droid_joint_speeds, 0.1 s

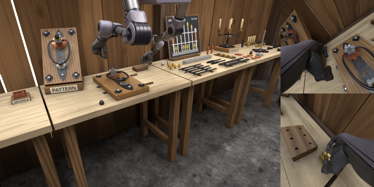R joints 19 5 56 41 -57 -46, 508 -214 838, -16 19 -97, 84 54 -3, 17, tips 16 25 109, 23 69 110, 5 44 74, -11 40 66, -27 38 59. L joints -44 8 140 -3 -59 14, 245 299 1033, 0 0 -100, -99 -10 0, 18, tips 16 -23 109, 23 -69 110, 5 -43 74, -11 -40 66, -27 -38 59. Torso joints 663. Base. Camera -867 690 1323, 77 -46 -43, -53 -85 -3

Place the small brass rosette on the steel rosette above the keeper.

[0.10, 0.00, -0.27, 0.08, 0.12, -0.15, 0.85, -0.004, 0.024, 0.000, -0.007, -0.025, 0.000, 0.000, 0.000, 0.000, 0.000, 0.000, 0.000, 0.000, 0.000, 0.000, 0.00, 0.02, 0.00, 0.00, 0.00, 0.01, 0.81, 0.000, 0.000, 0.000, 0.000, 0.000, 0.000, 0.000, 0.000, 0.000, 0.000, 0.000, 0.000, 0.000, 0.000, 0.000, 0.000, 0.000, 0.000, 0.00]
